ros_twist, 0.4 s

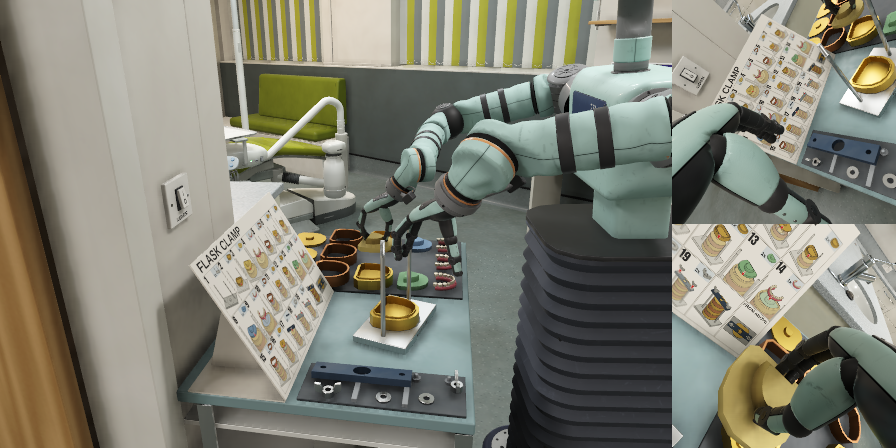R 527 -39 921, -1 0 -100, 96 -28 -1, 33, tips 13 16 104, 17 61 105, 4 62 105. L 438 400 1059, 0 0 -100, -77 64 0, 81, tips 13 10 103, 18 -89 104, 3 -90 105. Base. Camera 500 1138 1396, 10 -93 -35, -100 -9 -4

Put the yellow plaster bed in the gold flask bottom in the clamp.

right_twist: {linear: {x: 0.012, y: 0.212, z: -0.044}, angular: {x: -0.01, y: 0.00, z: -0.18}}
right_gripper: {position: 0.018}
right_thumb: {thumb_x: 0.000, thumb_y: 0.000, thumb_z: 0.000}
right_index: {index_x: 0.000, index_y: 0.000, index_z: 0.000}
right_middle: {middle_x: 0.000, middle_y: 0.000, middle_z: 0.000}
left_twist: {linear: {x: 0.000, y: 0.001, z: 0.000}, angular: {x: 0.00, y: 0.00, z: 0.00}}
left_gripper: {position: 0.081}
left_thumb: {thumb_x: 0.000, thumb_y: 0.000, thumb_z: 0.000}
left_index: {index_x: 0.000, index_y: 0.000, index_z: 0.000}
left_middle: {middle_x: 0.000, middle_y: 0.000, middle_z: 0.000}
cmd_vel: {linear: {x: 0.000, y: 0.000}, angular: {z: 0.000}}
